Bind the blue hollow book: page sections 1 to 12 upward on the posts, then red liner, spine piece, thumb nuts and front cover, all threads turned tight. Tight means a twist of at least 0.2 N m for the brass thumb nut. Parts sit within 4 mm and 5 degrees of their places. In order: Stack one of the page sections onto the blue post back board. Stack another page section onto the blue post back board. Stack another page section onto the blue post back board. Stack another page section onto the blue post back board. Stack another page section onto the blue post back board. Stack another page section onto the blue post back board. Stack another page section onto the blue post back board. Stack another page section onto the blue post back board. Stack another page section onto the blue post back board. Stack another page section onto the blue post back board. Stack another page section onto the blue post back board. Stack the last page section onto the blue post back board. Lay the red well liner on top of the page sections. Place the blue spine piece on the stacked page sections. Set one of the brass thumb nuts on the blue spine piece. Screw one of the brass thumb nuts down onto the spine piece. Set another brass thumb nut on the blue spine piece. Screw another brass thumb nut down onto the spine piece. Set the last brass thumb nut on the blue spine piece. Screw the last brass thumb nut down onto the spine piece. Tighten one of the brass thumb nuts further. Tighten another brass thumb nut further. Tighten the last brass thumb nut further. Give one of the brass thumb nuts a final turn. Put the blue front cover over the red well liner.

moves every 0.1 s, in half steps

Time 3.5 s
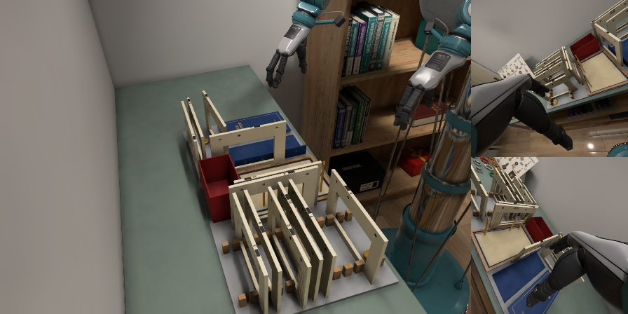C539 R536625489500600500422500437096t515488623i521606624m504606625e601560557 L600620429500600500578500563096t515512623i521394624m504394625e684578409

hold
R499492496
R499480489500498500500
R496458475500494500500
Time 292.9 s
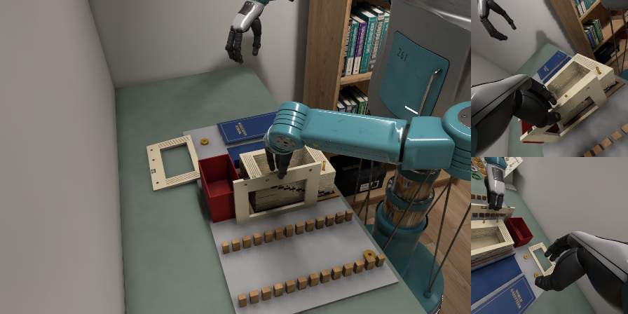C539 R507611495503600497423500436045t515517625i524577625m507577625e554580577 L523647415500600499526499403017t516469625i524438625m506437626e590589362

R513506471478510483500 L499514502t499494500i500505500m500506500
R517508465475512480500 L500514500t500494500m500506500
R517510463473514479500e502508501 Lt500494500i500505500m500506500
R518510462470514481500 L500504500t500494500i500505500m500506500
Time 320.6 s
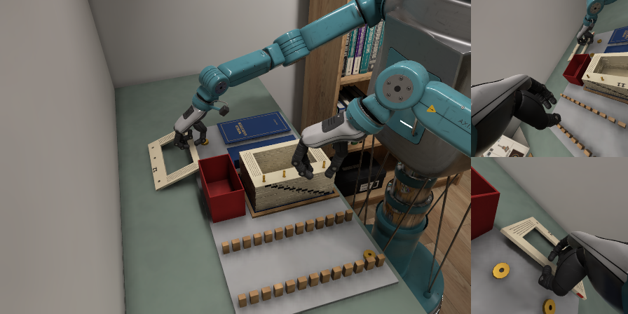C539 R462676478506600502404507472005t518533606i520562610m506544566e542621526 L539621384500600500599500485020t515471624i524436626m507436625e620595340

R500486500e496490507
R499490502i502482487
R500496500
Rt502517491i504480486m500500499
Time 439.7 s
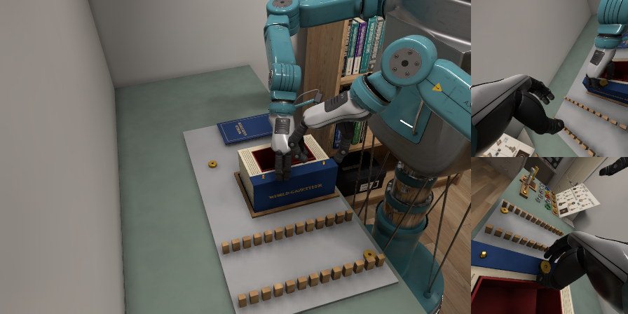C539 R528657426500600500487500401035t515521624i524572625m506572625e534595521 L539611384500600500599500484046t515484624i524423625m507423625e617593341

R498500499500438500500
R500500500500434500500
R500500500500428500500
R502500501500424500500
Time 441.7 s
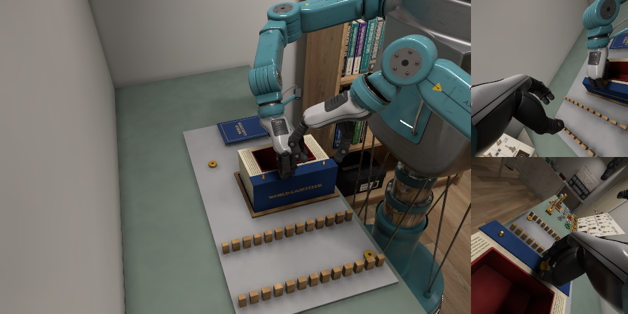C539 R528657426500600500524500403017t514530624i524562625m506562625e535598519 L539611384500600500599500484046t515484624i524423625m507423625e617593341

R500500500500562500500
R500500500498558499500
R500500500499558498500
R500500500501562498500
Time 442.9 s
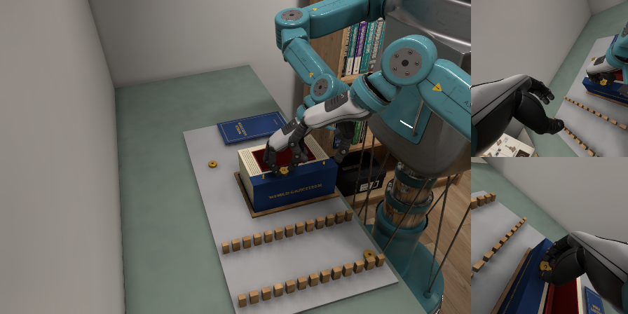C539 R528657426501600500400501495016t514530624i524562625m506561625e540598499 L539611384500600500599500484046t515484624i524423625m507423625e617593341

R500500500500564500500
R500500500500536500500
Rt506521493i498490497m500490496
hold
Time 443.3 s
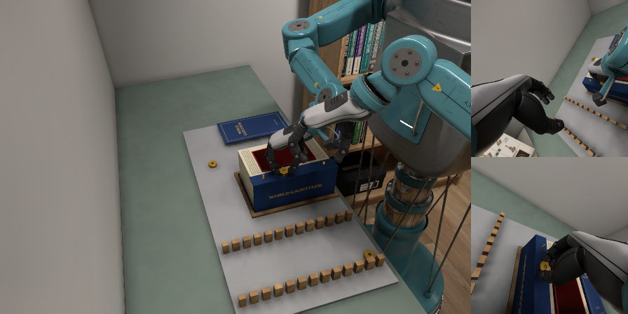C539 R528657426500600500403500525016t514530624i524562625m506561625e543602493 L539611384500600500599500484046t515484624i524423625m507423625e617593341

hold
Rt502511497i499495498m500495498
R498500499500496500500t499500500i500499500m499500500
R498502499500482500500t499499500i500501500m500501500
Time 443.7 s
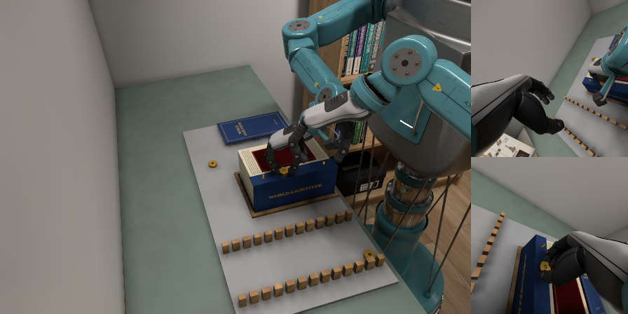C539 R528657426500600500403500524018t514529625i524563625m506562626e543602493 L539611384500600500599500484046t515484624i524423625m507423625e617593341

R500502500500462500500t500499500i500502500m500502500
R500502500500434500500t500499500i500502500m500502500
R500500500500412500500t500498500i500503500m500503500
R499500502500402500500t500492500i500507500m500509500
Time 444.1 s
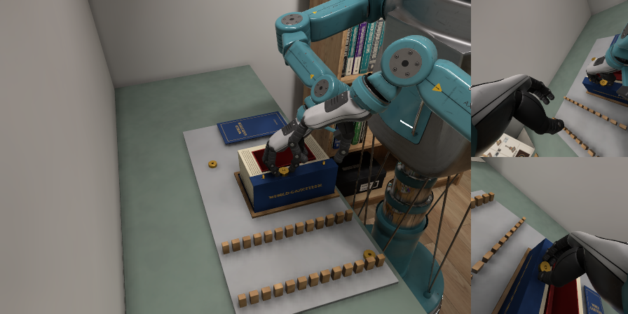C539 R528657426500600500402500480023t514527625i524565626m506564626e539600503 L539611384500600500599500484046t515484624i524423625m507423625e617593341

R499502502500398500500e475480580
R500502500501400498500t501493499
R502500501499406498500i500502500m501501500
R499500502499416498500t501500500
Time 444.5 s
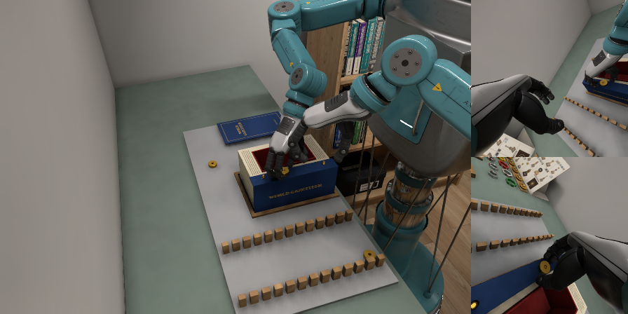C539 R528657426500600501440501420037t515519624i524571625m506572626e535597518 L539611384500600500599500484046t515484624i524423625m507423625e617593341

R499502502498424499500t500502500
R501500498498432499500
R499500498500438500500t500502500m500501500
R498500499500438500500
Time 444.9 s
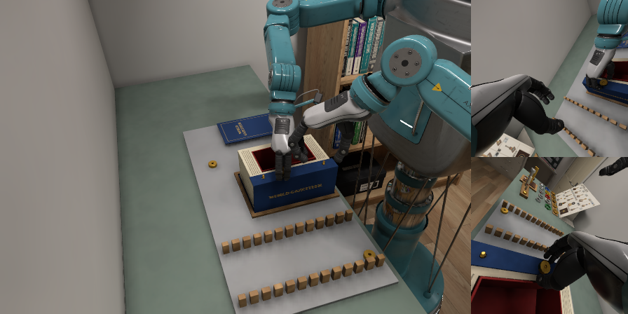C539 R528657426500600501487500401036t515521624i524572625m507571625e534595521 L539611384500600500599500484046t515484624i524423625m507423625e617593341

R500500500500436500500
R500502500500434500500
R500502500500428500500
R500500500500424500500
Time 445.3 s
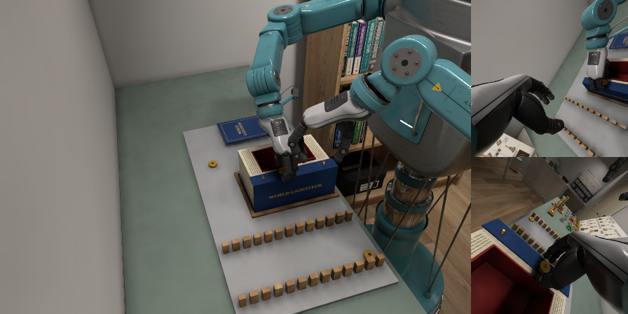C539 R527657426500600500535500406035t515522624i524572625m507572625e536601516 L539611384500600500599500484046t515484624i524423625m507423625e617593341

R502500499500424500500
R502500499500434500500
R502500501500448500500t500502500i500499500m500497500
R500500500500470500500t500508500m500491500
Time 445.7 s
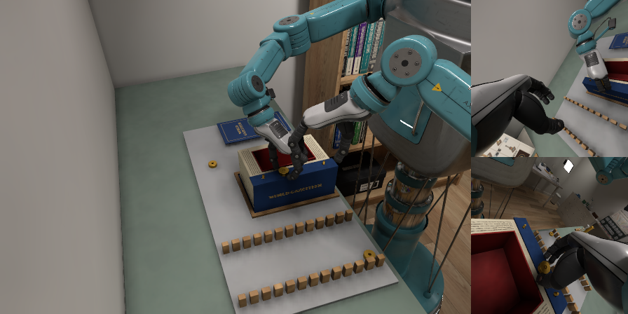C539 R528657426500600500574499433034t515522624i524572625m507571625e539603502 L539611384500600500599500484046t515484624i524423625m507423625e617593341

R498500499502488501500t500511500m500488500
Rt500511500m500492500
R499500502501502502500t500498500m500494500
R500502500499504502500t500505498i500496499m499496498
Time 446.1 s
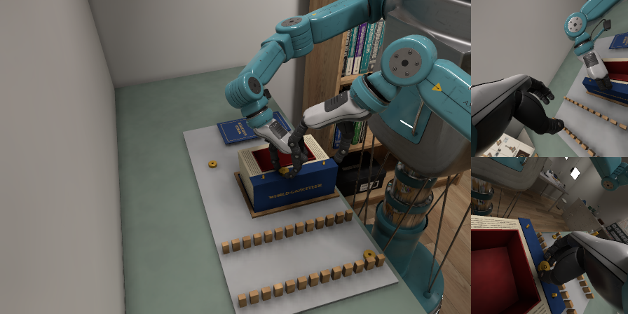C539 R528656426500600500577500437023t515529625i524571625m507563626e540602500 L539611384500600500599500484046t515484624i524423625m507423625e617593341

R499502502500508500500t501513495i499492498m499492496e494494513
R498502501500526500500t502521493i499490498m499490495
R500500500500546500500t502516495i499494499m500492496
R502500501500562500500t501512497i500498500m500494498
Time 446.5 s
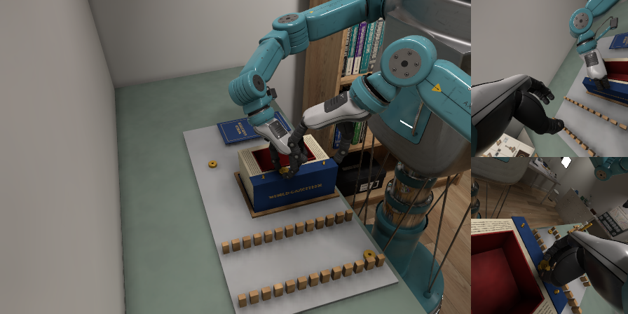C539 R527657426500600500564501423017t515531623i523565624m506561625e538602507 L539611384500600500599500484046t515484624i524423625m507423625e617593341

R502500501500570500500t502513496i500497499m500493497
R502500501500572500500t504515496i499496499m500492497e484476558
R502500501498572499500t505516495i499495499m500491496
R502498501498566499500
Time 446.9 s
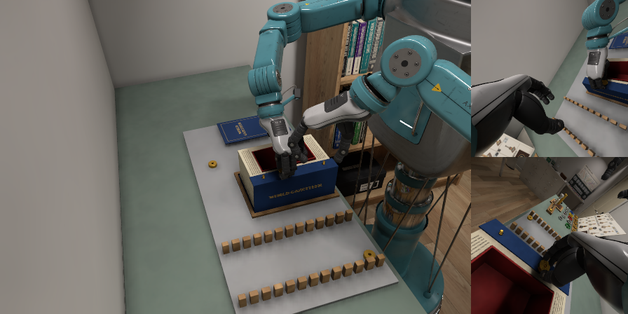C539 R527657426499600501525501403016t512532623i523564624m507562625e535597518 L539611384500600500599500484046t515484624i524423625m507423625e617593341

R502498499498562499500t506518494i499493498m499489496
R502500499500560500500
R502500499500560500500
R502500499500564500500
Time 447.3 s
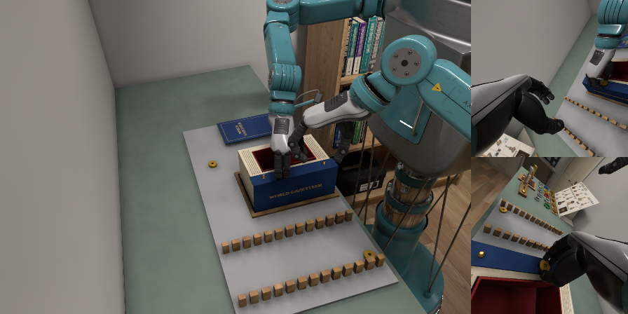C539 R527657427500600501474501403016t512532623i523564624m506561625e534592521 L539611384500600500599500484046t515484624i524423625m507423625e617593341

R502500499500570500500t507519494
R501500498500578500500e505508470
R501500496500586500500
R501500496500594500500t509518494
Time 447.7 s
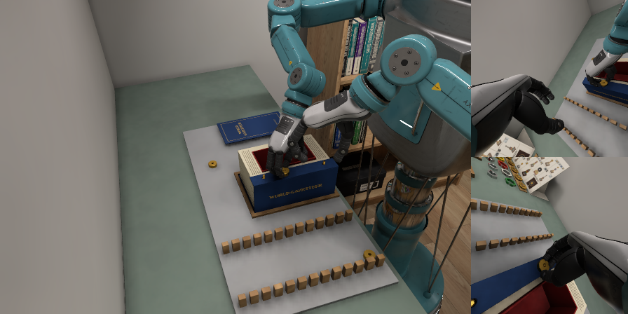C539 R527657427501600501427501431014t511533623i524565624m506558624e535594515 L539611384500600500599500484046t515484624i524423625m507423625e617593341

R502500494499598502500t510518494i498492498m500494497e519514424
R504498493499600502500
R503498490499596502500i499492498m500501501
R503498490499582502500t507517494m500497499e535532427
